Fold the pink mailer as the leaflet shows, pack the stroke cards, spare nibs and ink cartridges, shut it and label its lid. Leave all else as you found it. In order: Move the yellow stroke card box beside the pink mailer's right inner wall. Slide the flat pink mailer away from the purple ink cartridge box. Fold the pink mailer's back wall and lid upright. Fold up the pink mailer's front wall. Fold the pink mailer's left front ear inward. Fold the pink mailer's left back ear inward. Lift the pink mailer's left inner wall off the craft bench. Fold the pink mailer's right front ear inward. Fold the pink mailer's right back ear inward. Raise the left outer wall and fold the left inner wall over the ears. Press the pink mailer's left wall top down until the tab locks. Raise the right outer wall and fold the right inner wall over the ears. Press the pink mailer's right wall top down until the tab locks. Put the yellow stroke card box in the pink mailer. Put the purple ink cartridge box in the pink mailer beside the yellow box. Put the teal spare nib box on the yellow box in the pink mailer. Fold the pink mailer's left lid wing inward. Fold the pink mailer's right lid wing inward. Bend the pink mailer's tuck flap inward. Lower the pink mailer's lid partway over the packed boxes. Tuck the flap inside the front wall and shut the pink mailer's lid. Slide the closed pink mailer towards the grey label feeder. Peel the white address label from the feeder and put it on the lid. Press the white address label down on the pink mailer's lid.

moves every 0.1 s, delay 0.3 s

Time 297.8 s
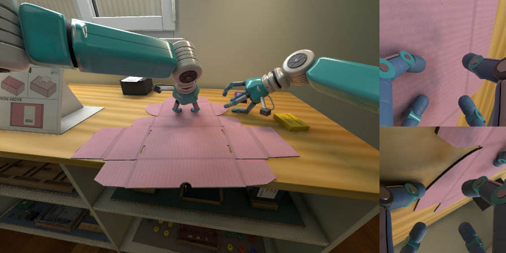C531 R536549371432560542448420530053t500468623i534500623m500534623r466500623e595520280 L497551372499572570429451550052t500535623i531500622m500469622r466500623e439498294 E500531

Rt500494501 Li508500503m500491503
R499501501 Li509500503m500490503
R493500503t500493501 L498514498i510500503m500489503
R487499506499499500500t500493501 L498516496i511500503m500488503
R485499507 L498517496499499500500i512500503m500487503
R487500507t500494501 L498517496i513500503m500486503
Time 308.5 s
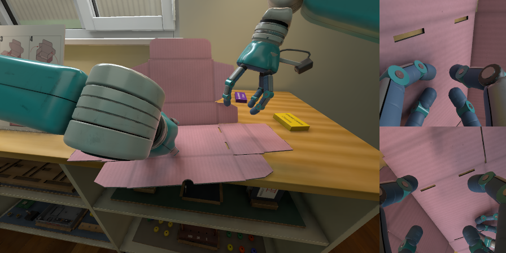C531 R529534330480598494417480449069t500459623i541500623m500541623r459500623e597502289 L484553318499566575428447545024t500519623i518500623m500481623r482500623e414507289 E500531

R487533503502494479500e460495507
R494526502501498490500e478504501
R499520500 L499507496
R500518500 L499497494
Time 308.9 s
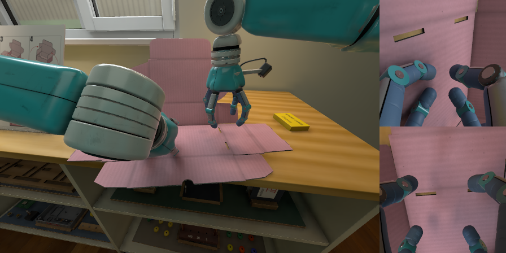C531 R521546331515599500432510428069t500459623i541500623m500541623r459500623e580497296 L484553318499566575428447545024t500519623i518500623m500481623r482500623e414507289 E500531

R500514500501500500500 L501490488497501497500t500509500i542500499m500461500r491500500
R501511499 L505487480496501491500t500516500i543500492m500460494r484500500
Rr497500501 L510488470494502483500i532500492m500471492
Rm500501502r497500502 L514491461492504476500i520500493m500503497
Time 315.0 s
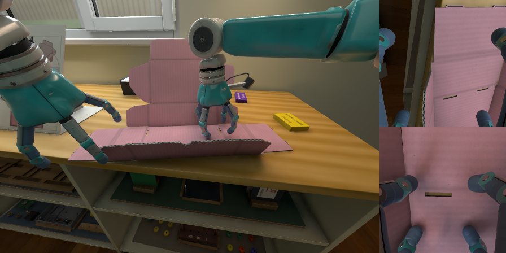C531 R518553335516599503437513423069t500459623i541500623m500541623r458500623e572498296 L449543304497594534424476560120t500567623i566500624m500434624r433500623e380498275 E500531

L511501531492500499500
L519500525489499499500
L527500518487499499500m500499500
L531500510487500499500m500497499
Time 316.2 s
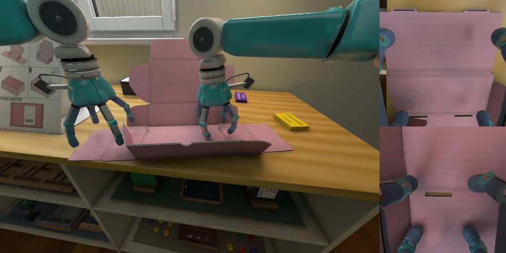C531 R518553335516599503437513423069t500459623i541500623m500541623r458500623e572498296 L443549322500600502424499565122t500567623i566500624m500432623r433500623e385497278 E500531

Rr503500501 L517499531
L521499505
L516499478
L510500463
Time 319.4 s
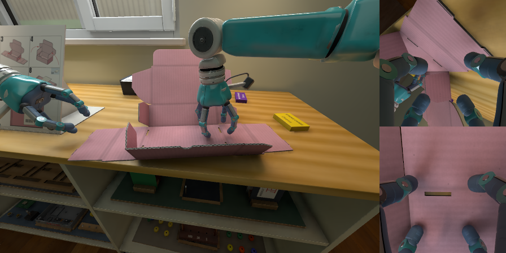C531 R518553335516599503438512423068t500459623i541500623m500540623r459500623e572498296 L431544323578562506438579496044t500533622i524500621m500476621r474500621e368510250 E500531

L503511501r489500503
Rm500520500 L502507500
Rm500520501r494500502
hold
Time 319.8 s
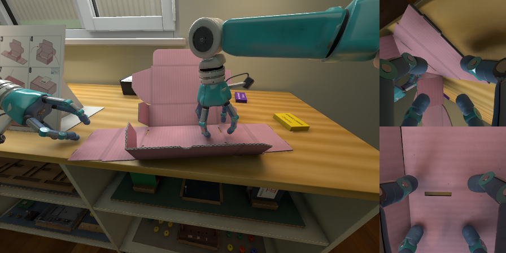C531 R518553335516599503438513423068t500459623i541500623m500540623r459500623e572498296 L431549323580560507440580495053t500534623i532500623m500467623r467500623e369513249 E500531

hold
Rm500521501 L507500502t500502500
Rr493500501 L513500504t500502501
L515500503t500503501
Rm500522500 L512500502
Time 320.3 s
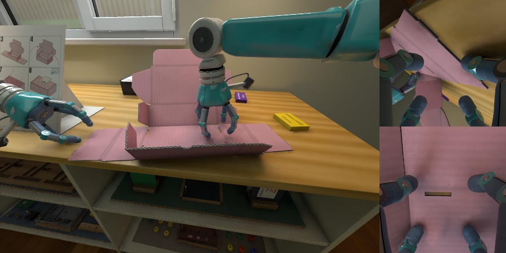C531 R518553335516599503438513423068t500459623i541500623m500540623r459500623e572498296 L432550323579560507440580495054t500533623i534500623m500466623r466500623e370514250 E500531

L510500501t500503501
L511499501
L510497501
L509495501t500499501
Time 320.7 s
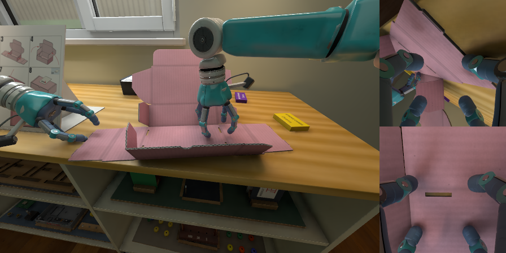C531 R518553335517599503437513423069t500459623i541500623m500541623r458500623e572498296 L436550324579561507439579495056t500535623i534500623m500466623r465500623e371514251 E500531

Rr496500502 L509492501t500496500
L509490501t500493500
L508488500t500489499
L509487500t500486499
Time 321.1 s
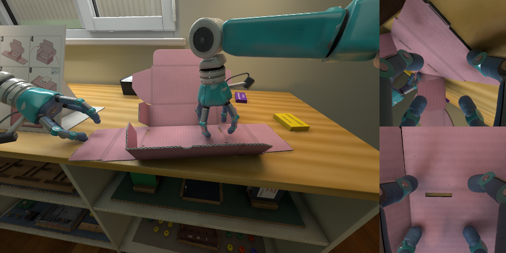C531 R518553335517599503437513423070t500459623i541500623m500542623r457500623e572498296 L437548324578562507438578495063t500542624i534500623m500466623r465500623e371513252 E500531

L510487501t500484499
Rr496500501 L512487501t500482498
Rr497500501 L514487501t500481498
L516489501t500482497
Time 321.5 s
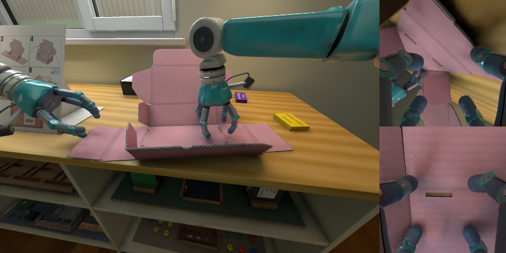C531 R519553335517599503437513423070t500459623i541500623m500542623r457500623e572498296 L438543324578562507438578495065t500544624i534500623m500466623r465500623e370511253 E500531

L518491501t500487498
L513493501500501498500t500496500
Rm500521500 L495499500499500505500t500502501e496490502
L478506499499500512500t500509502
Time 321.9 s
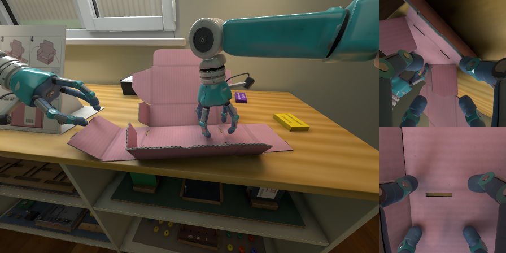C531 R518553335516599503437513423070t500459623i541500623m500542623r457500623e572498296 L441537324578562507438578495045t500525621i534500623m500466623r465500623e370510255 E500531

Rr498500501 L475514499499500513500t500510502
L481519499499500511500t500508501
L490514500
L496504500500500502500t500502500
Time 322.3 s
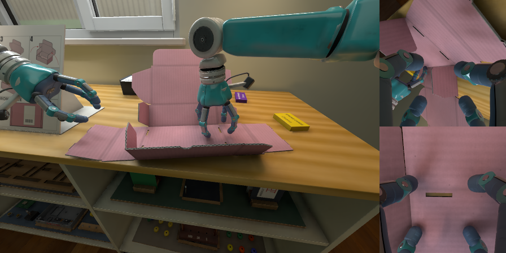C531 R518553335516599503437513423070t500459623i541500623m500542623r457500623e572498296 L437539324571570506430571494049t500528622i534500623m500466623r465500623e368505255 E500531

L499500500
Rr499500502
L502501501
L506510501
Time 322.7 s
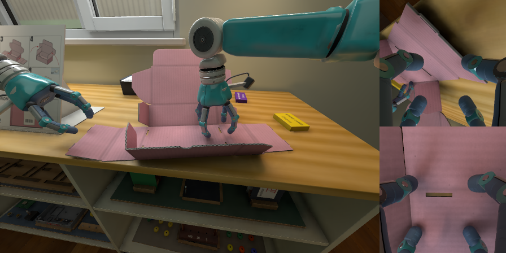C531 R518553335516599503437513423070t500459623i541500623m500542623r457500623e572498296 L433544323565576506425565494055t500534623i534500623m500466623r465500623e368505255 E500531

L512518501
L520512502
L525499503
Rr500500501 L523480502
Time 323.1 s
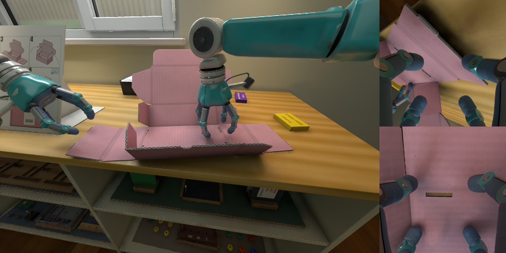C531 R518553335516599503437513423070t500459623i541500623m500542623r457500623e572498296 L435547323565576506425565494055t500534623i534500623m500466623r465500623e369507255 E500531

L518466501
L518462502
L522463502
L527467503
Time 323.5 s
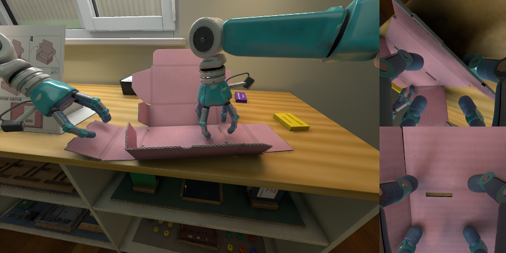C531 R518553335516599503438513423070t500459623i541500623m500542623r457500623e572498296 L444543324565576506425565494056t500535623i534500623m500466623r465500623e372506260 E500531

L532471503t500498500
L536477503
Rr501500501 L532484503
L501497500t500498499e499496501
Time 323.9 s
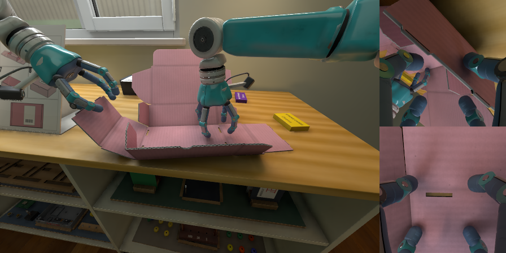C531 R518553335516599503438513423070t500459623i541500623m500542623r457500623e572498296 L455528325565576506425565494057t500536623i534500623m500466623r465500623e376502268 E500531

L467507497i496500500m500504500r504500500
Rm500521500 L452502490t500494499i494500499m500507499r507500499
L459491483500498502500t500493499i491500498m500509498r510500498
L488485473498489509500t500492498i490500497m500510497r510500497
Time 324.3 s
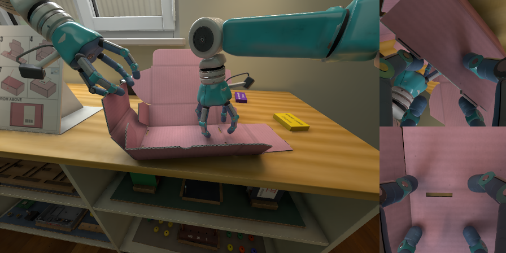C531 R518553335516599503438513423070t500459623i541500623m500542623r457500623e572498296 L460524325565576506424565494056t500535623i534500623m500466623r466500623e376500269 E500531

L518485466497480516500t500492498i490500497m500510497r510500497
Rr502500501 L535492466497477517500t500501501i504500502m500496502r496500502
L541501470498477515500t500504502
L545509474500478514500
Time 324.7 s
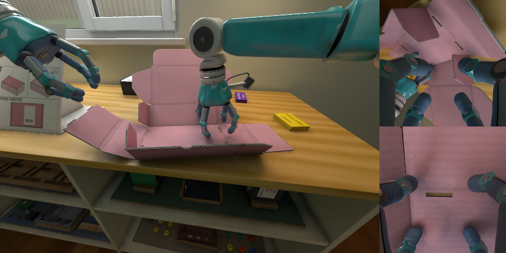C531 R518553335517599503438513423070t500459623i541500623m500542623r457500623e572498296 L448521318560579510422561487040t500528622i526500621m500474621r475500621e368495261 E500531

L547513477501479513500
L547515479502479512500
L546515479502479512500r499500500e577501541
L547515479501479512500e583486534
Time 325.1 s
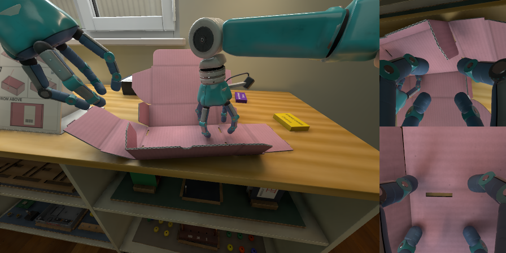C531 R518553335516599503438513423070t500459623i541500623m500542623r457500623e572498296 L468523303530592526419539456044t500529623i529500623m500471623r472500623e386492281 E500531

Rr503500501 L543514481501480511500e580477524
L526508488501488507500e550484511
L508503496500496502500e518495502
hold
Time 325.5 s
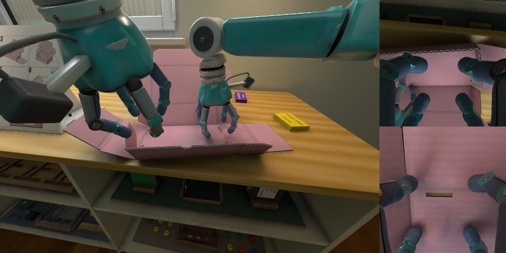C531 R518553335516599503438513423070t500459623i541500623m500542623r457500623e572498296 L488530294503594534431527433045t500530623i529500623m500471623r471500623e421487296 E500531

hold
L500515509e496496500
L498530518t500496500i496500500m500504500r504500500e492500499
L498530518t500495500m500505500r505500500e493508498
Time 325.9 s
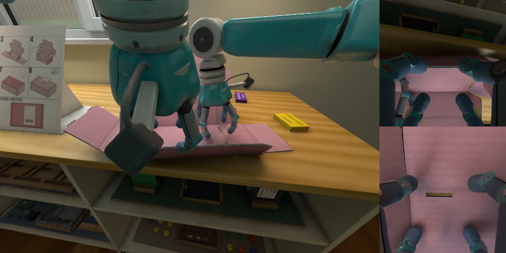C531 R518553335516599503438513423070t500459623i541500623m500542623r457500623e572498296 L492531292497594535435524428045t500530623i529500623m500471623r470500623e425486297 E500531

L499523514t500495500i495500500m500505500r505500500
Rr504500500 L499517511t500495500i495500500m500505500r505500500
L499513508t500495500i495500500m500505500r505500500
L500508505t500495500i495500500m500505500r505500500
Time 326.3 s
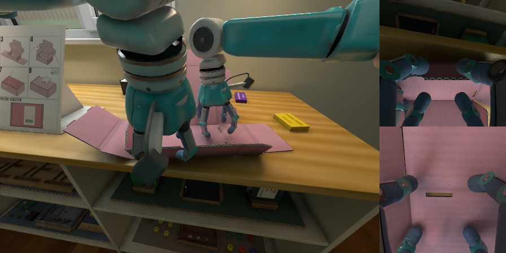C531 R518553335516599503438513423070t500459623i541500623m500542623r457500623e572498296 L491542298497594535435524428038t500526623i526500623m500474623r474500623e422487297 E500531

Rr504500501 Lt500495500i495500500m500505500r506500500
L500499500t500495500i495500500m500505500r506500500
Rm500521501 Lt500495500i495500500m500505500r506500500
Lt500495500i495500500m500506500r506500500
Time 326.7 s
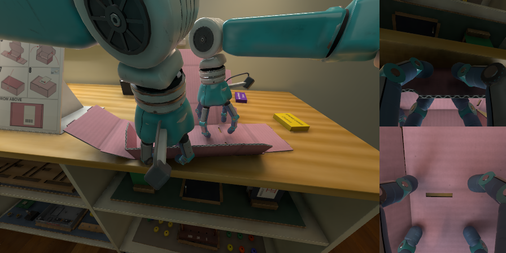C531 R518553335516599502437512423070t500459623i541500623m500542623r458500623e572498296 L491548302497594535435524428026t500520623i521500623m500480623r479500623e422490296 E500531

Lt500495500i495500500m500506500r506500500
Lt500495500i495500500m500506500r506500500
Lt500495500i495500500m500506500r506500500
Lt500500499i494500500m500506500r506500500
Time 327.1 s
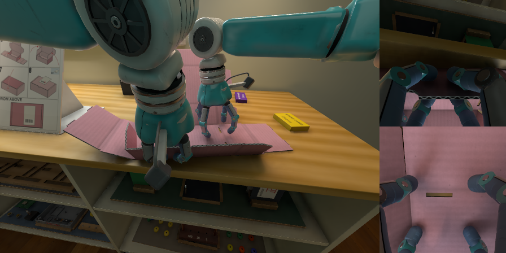C531 R518553335516599503437512423070t500459623i541500623m500542623r458500623e572498296 L491547301497594535435525428014t500513623i515500623m500485624r486500624e422489296 E500531

L500499501498499500500t500501499i494500499r502500499
L500497506491499500500t500493496i491500495m500510494r511500494
L499496512485500499500t500479488i474500481m500527480r528500479
Rm500521500r504500500 L499495515482500498500t500470478i463500464m500538462r539500462
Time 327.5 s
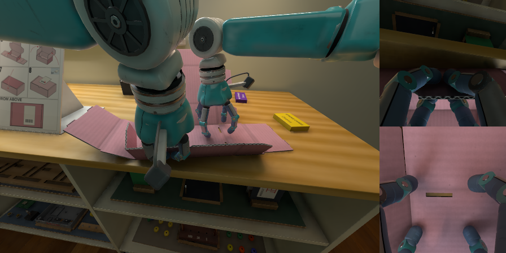C531 R518553335516599502437512423070t500459623i541500623m500542623r458500623e572498296 L491547301497594534435524428007t500511623i511500624m500490625r490500625e422489296 E500531

L499496514482500498500t500470474i461500458m500540455r541500455
L500503508488500499500t500471475i462500459
Rm500520500 L500508502
L500509500t500472476
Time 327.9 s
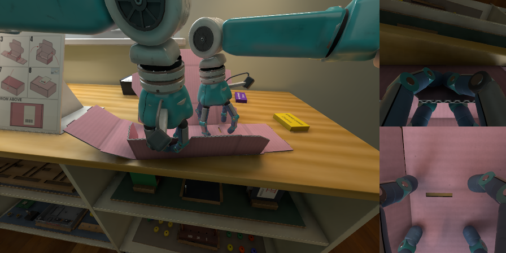C531 R518553335516599502437512423070t500459623i541500623m500542623r458500623e572498296 L490546306499599512436509424001t500507622i508500622m500493623r493500623e419489296 E500531

Lt500472475
hold
hold
R506499496499500499500
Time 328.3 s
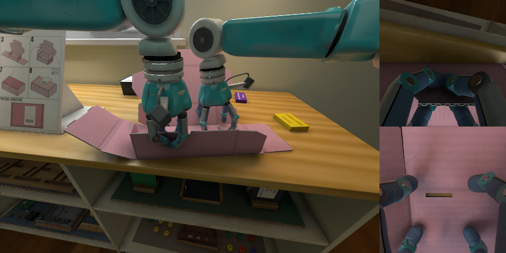C531 R518553335516599502437512423070t500459623i541500623m500542623r459500623e571498296 L490546307500600506435504424000t500507621i508500622m500493623r493500623e419490296 E500531

R514488495499501501500t500496500i504500500m500524499r498500501
R530486497500501505500t500487500i513500500m500524495r487500500
R546490498500500509500t500480500i520500500m500509498r478500500
R554495496502500510500t500482500i521500500m500504500r477500499
R553497494506500509500t500487500m500499502
